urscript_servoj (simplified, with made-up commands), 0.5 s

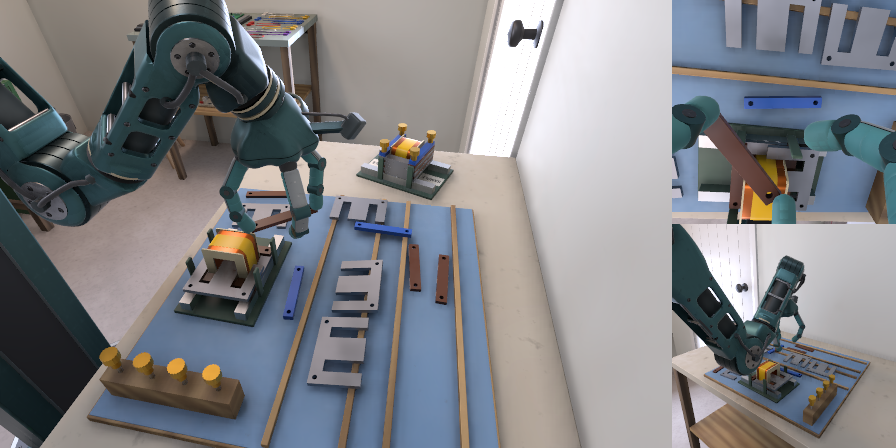R joints -4 24 113 33 -111 130, 500 70 139, 9 -10 -99, -34 -94 6, 73, tips 0 -56 152, 21 12 148, -47 27 152. Torso joints 667. Base. Camera 665 -288 455, -21 74 -64, 97 25 -3
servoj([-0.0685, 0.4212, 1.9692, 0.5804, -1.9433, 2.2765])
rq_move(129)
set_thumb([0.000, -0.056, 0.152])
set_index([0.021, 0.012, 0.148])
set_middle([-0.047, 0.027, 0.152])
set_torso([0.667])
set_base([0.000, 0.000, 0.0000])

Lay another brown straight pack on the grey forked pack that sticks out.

servoj([0.1098, 0.1072, 2.2456, 0.3460, -1.7804, 2.5739])
rq_move(155)
set_thumb([0.000, -0.035, 0.150])
set_middle([-0.023, 0.011, 0.147])
set_base([0.000, 0.000, 0.0001])
